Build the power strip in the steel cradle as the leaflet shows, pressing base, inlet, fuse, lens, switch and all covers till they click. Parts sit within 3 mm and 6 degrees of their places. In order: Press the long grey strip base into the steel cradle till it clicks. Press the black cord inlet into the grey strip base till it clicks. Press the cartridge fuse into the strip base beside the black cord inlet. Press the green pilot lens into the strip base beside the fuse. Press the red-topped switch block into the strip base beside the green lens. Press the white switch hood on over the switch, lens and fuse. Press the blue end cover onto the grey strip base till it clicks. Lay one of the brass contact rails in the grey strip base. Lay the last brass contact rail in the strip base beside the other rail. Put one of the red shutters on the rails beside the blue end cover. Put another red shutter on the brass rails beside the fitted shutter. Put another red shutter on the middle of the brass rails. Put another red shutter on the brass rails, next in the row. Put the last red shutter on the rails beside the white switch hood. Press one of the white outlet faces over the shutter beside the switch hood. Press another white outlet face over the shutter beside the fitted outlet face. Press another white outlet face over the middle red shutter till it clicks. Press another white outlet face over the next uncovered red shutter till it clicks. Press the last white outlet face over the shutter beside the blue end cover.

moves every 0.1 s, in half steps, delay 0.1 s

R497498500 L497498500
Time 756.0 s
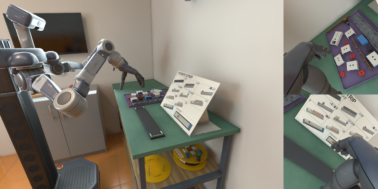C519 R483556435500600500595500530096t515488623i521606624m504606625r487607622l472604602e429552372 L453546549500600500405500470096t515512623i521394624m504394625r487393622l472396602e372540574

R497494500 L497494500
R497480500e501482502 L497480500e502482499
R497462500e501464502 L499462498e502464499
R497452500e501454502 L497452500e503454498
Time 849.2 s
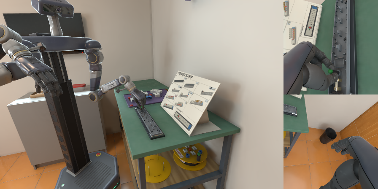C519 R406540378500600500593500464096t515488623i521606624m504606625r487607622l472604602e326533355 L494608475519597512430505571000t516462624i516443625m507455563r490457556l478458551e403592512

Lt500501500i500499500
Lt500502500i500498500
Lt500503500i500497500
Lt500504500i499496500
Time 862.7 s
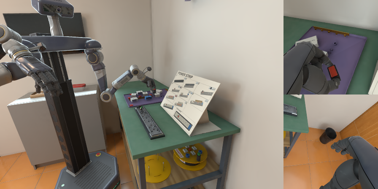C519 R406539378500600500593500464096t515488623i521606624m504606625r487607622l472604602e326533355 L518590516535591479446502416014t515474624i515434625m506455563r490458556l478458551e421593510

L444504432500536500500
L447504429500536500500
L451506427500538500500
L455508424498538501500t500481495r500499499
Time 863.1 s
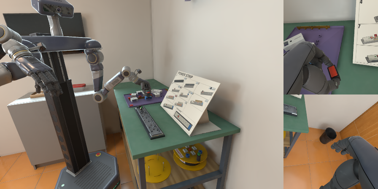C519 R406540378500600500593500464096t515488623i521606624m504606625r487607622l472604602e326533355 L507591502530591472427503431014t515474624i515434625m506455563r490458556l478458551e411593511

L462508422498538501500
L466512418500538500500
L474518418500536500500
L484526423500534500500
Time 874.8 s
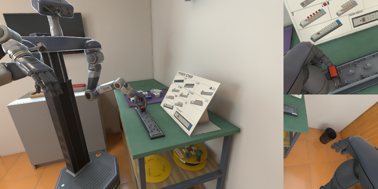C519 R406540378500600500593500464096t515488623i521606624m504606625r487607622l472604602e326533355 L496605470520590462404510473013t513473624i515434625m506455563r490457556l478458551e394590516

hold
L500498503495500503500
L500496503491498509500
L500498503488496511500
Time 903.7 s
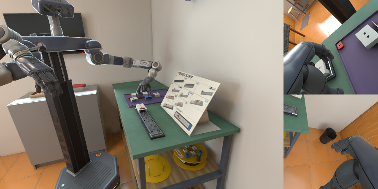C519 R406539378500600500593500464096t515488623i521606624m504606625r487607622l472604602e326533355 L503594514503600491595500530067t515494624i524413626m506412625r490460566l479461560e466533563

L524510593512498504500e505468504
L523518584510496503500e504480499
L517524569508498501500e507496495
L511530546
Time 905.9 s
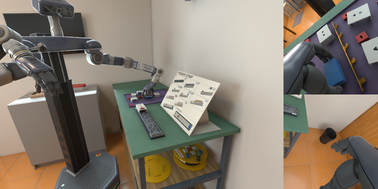C519 R406539378500600500593500464096t515488623i521606624m504606625r487607622l472604602e326533355 L509610536500600500595500532058t515490624i524416626m506417625r490460566l479461560e467535560

Lt500496500i500505500m500505500
Lt500496500i500505500m500505500
Lt500499500i499500500m500501500
Lt501484498i499507499m500506499r500500499l500499499
Lt502468493i499514497m500513496r500500497l500500497
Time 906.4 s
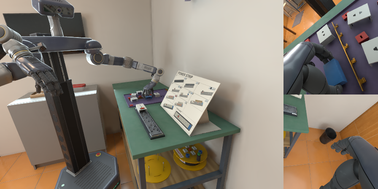C519 R406539378500600500593500464096t515488623i521606624m504606625r487607622l472604602e326533355 L509610536500600500595500532053t515488624i524420626m506420625r490460566l479461560e467535560

Lt504458488i498520496m499519494l501500497
L499488498500498500500i498520496m499520494r500500497l501500497
L501468494500494500500t504458487i498522496m499521494r500500497l501499497e501480504
L506458481500484500500
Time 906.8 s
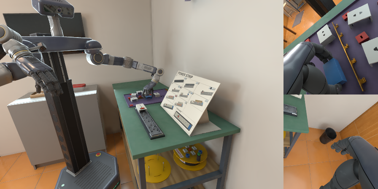C519 R406539378500600500593500464096t515488623i521606624m504606625r487607622l472604602e326533355 L509608536500600500594500533050t515485624i523420625m506421625r490460562l479461556e467534561

L513464464500472500500r500500497l500500498
L513478464500474500500r500499497l500500498
L506490481
hold
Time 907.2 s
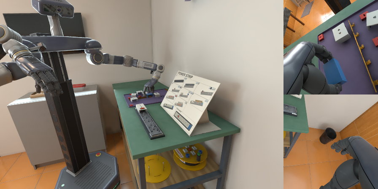C519 R406539378500600500593500464096t515488623i521606624m504606625r487607622l472604602e326533355 L512602530500600500588500547050t515485624i523421625m506421625r490460559l479460554e468533561

Lr499499498l500499499
hold
L499490488500492500500
L500474468500478500500r500499499l500499499
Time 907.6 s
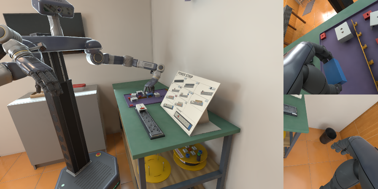C519 R406539378500600500593500464096t515488623i521606624m504606625r487607622l472604602e326533355 L512602529500600500587500549050t515485624i524421625m506421625r490459557l478459552e468533561

L498468455500468500500
L497474448500464500500e486496512
L498484445499462498500e488500511
L499488444499462498500e490502510
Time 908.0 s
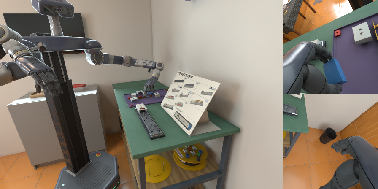C519 R406539378500600500593500464096t515488623i521606624m504606625r487607622l472604602e326533355 L512596519500600500573500568050t515485624i524421625m506421625r490458556l478458551e465532563

L499490444500462500500
L499492444500462500500
L499494444499462498500
L498494445499462498500
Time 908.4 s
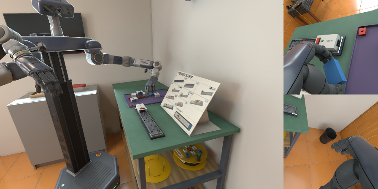C519 R406539378500600500593500464096t515488623i521606624m504606625r487607622l472604602e326533355 L512595506500600501551499586050t515485624i524421625m506421625r490458556l478458551e463534565

L497494443497462500500e492504506
L497494443497462500500
L499496444500462500500
L499498444500462500500
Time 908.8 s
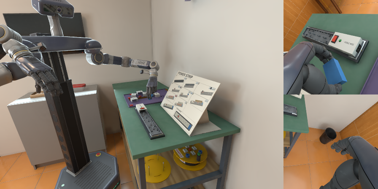C519 R406539378500600500593500464096t515488623i521606624m504606625r487607622l472604602e326533355 L512594496501600500527500596050t515485624i524421625m506421625r490458556l478458551e462534566

L498496442499462498500e503492500
L498496445499462498500
L498496445499464498500
L498496442499464498500
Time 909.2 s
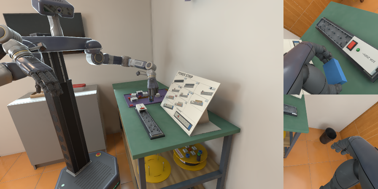C519 R406540378500600500593500464096t515488623i521606624m504606625r487607622l472604602e326533355 L512594483501600501499499600050t515485624i524421625m506421625r490458556l478458551e463533565

L499498444500462500500
L499498444500460500500e529464479
L498498445500462500500e535460470
L498498445499462498500
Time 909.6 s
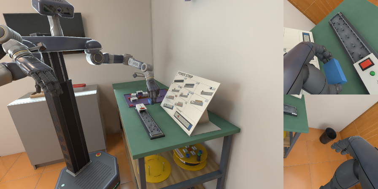C519 R406539378500600500593500464096t515488623i521606624m504606625r487607622l472604602e326533355 L512593471501600501471499596050t515485624i524421625m506421625r490458556l478458551e468528562

L497500443499462498500
L498498442500462500500
L499498444500460500500
L501498446499460498500
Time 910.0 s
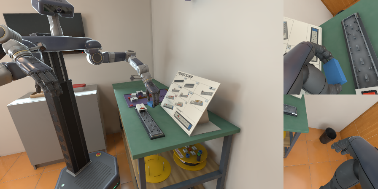C519 R406539378500600500593500464096t515488623i521606624m504606625r487607622l472604602e326533355 L512593457500600502443499582050t515485624i524421625m506421625r490458556l478458551e478523550

L499498444499460498500
L499500444500462500500e532520431
L499500444500462500500e529516428
L499500444499460498500e526516423
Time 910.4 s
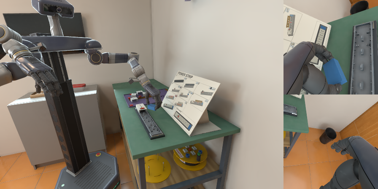C519 R406539378500600500593500464096t515488623i521606624m504606625r487607622l472604602e326533355 L512593446500600502424499565050t515485624i524421625m506421625r490458556l478458551e483527539

L499502444499462498500
L499502444500462500500
L498502445500462500500
L498502445500462500500
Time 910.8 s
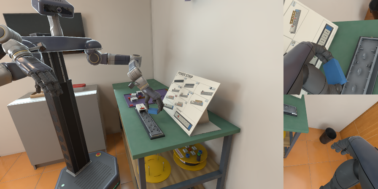C519 R406539378500600500593500464096t515488623i521606624m504606625r487607622l472604602e326533355 L513594433500600501408499540050t515485624i524421625m506421625r490458556l478458551e488530522

L498504445500462500500
L499504444502462499500e494504406
L501506446502462499500e488502403
L501508446499462498500e482502405
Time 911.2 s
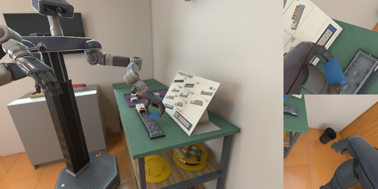C519 R406539378500600500593500464096t515488623i521606624m504606625r487607622l472604602e326533355 L513595419499600502400499508050t515485624i524421625m506421625r490458556l478458551e487533496

L499514447499464498500e474508408
L499518447500464500500
L499528457500470500500t503458487r500499499
L498536477499482498500
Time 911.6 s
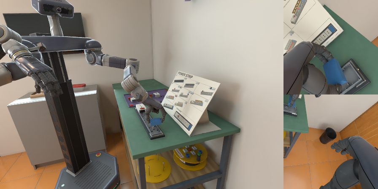C519 R406540378500600500593500464096t515488623i521606624m504606625r487607622l472604602e326533355 L513598408499600502401499484050t515485624i524421625m506421625r490458556l478458551e482534481

L500532493499492498500
hold
hold
hold
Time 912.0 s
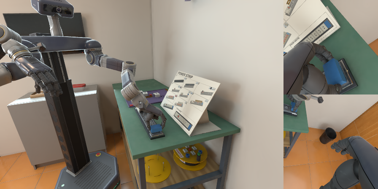C519 R406540378500600500593500464096t515488623i521606624m504606625r487607622l472604602e326533355 L512605405499600502403500475049t514485624i524421625m506421625r490457556l478458551e478538474

L500498503
hold
hold
L501500504
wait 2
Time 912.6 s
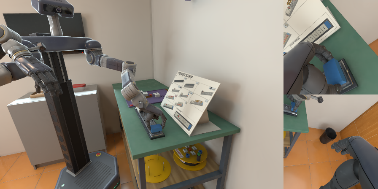C519 R406540378500600500593500464096t515488623i521606624m504606625r487607622l472604602e326533355 L513604405499600501403500475049t514485624i524421625m506421625r490457556l478458551e478538475

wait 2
L498502504
L498504504
L500506503
L500506503
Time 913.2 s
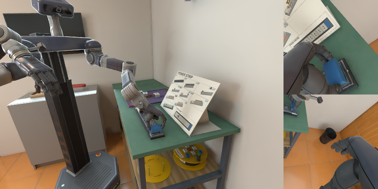C519 R406540378500600500593500464096t515488623i521606624m504606625r487607622l472604602e326533355 L513605405499600501403500475049t514485624i524421625m506421625r490457556l478458551e478538475

L500508503
hold
hold
hold
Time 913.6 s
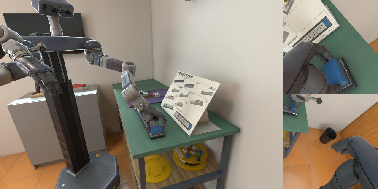C519 R406540378500600500593500464096t515488623i521606624m504606625r487607622l472604602e326533355 L513607405499600501403500475049t514485624i524421625m506421625r490457556l478458551e478539475

L498504504499500498500
L498512504
L500516503
L500520503498498501500
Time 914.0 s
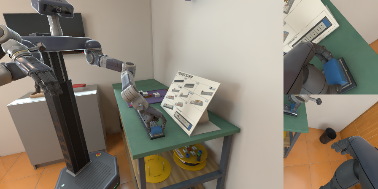C519 R406539378500600500593500464096t515488623i521606624m504606625r487607622l472604602e326533355 L513607405501600501403501475049t514485624i524421625m506421625r490457556l478458551e478539475

L498524504
L498528504t506458486i499521496
hold
L498526504
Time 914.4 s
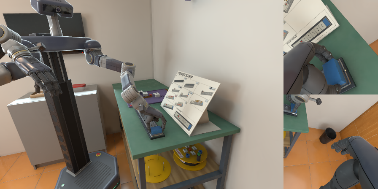C519 R406539378500600500593500464096t515488623i521606624m504606625r487607622l472604602e326533355 L513608405501600500403501474049t513486624i524421625m506421624r490457556l478458551e477540474

hold
L498524504
L498514504
L498504504
L498498504
L498492504e503490500
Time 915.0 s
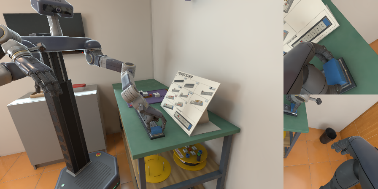C519 R406540378500600500593500464096t515488623i521606624m504606625r487607622l472604602e326533355 L513608405500600500403500474049t514486624i524421625m506421625r490457556l478458551e477540475

hold
L500492503
hold
hold
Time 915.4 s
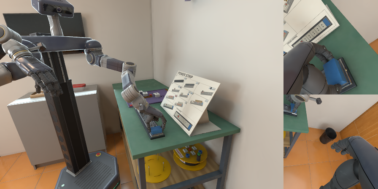C519 R406540378500600500593500464096t515488623i521606624m504606625r487607622l472604602e326533355 L513607405500600500403500475050t514486624i525421625m506421625r490457556l478458551e478539475

Lt503468492i498516497m499516496
Lt501489499i499506500m500506499
Lt500501500i500499500m500499500
Lt500502500i500498500m500498500
Lt500502500i500497500m500497500
Lt500503500i500496500m500496500
Lt501508500i500493500m500493500r500502504l500502504
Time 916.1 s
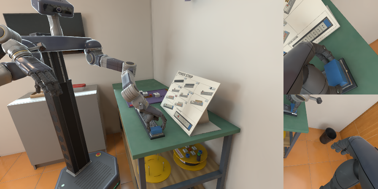C519 R406539378500600500593500464096t515488623i521606624m504606625r487607622l472604602e325533355 L513606405500600500403500474056t514489624i524418626m507418625r490457556l478458551e478538475

Lt501505500i500496500m500496500l500501503
Lt501502500r500502507l501502506
Lt500499500i499500500
L497496502t500498500r500500504l500500503
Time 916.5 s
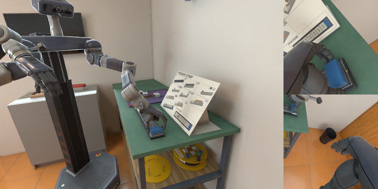C519 R406540378500600500593500464096t515488623i521606624m504606625r487607622l472604602e326533355 L513606405500600500403500474066t515495624i524413626m507413625r490459560l478460555e478538475

L498478504r500500502l500500502
L499458508500498500500r500500502l500500502
L496454532502490499500r500500502
L493460552502484499500
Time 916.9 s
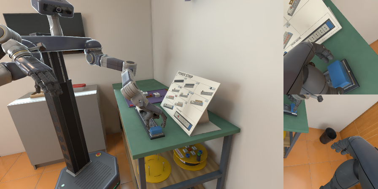C519 R406540378500600500593500464096t515488623i521606624m504606625r487607622l472604602e326533355 L513602406500600500403500474065t515493624i523413626m507413625r490460564l478461559e479537476

L496478540500488500500
L499492516
L500500503500500500500
L498500501
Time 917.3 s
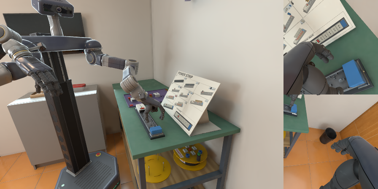C519 R406539378500600500593500464096t515488623i521606624m504606625r487607622l472604602e326533355 L512597413500600501406501466065t515493624i523413626m507413625r490459566l478461559e482535481

hold
L499496508500498500500t500495500i500503500m500504500
L496482532500490500500t500487500i500511500m500512500e510488515
L492468557500482497500i500511500m500512500
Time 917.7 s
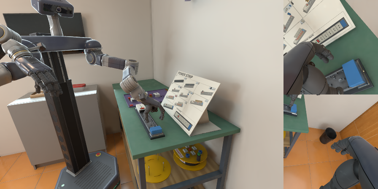C519 R406540378500600500593500464096t515488623i521606624m504606625r487607622l472604602e326533355 L512597413501600501406501466063t515492624i523414626m507414625r490459566l478461559e482535482

L490470583500474497500t500489500i500512500m500512500
L489480599502468499500t500491500i500512500m500512500
L489490606502466499500t500491500i500513500m500512500e513510567
L488496607503466498500t500491500i500506500m500505500e513494567
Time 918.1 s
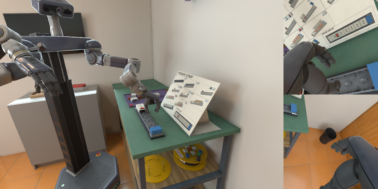C519 R406540378500600500593500464096t515488623i521606624m504606625r487607622l472604602e326533355 L510591432502600501415503447030t515476624i524431626m507432626r490459566l478461559e487535496

L487498605503466498500t500497500i500505500m500504500e514470561
L487498605503466498500t500497500e513456560
L488500607503466498500t500497499i500504499m500504499e510444559
L488502607503466500500t500498500i500501500m500501500e506440560
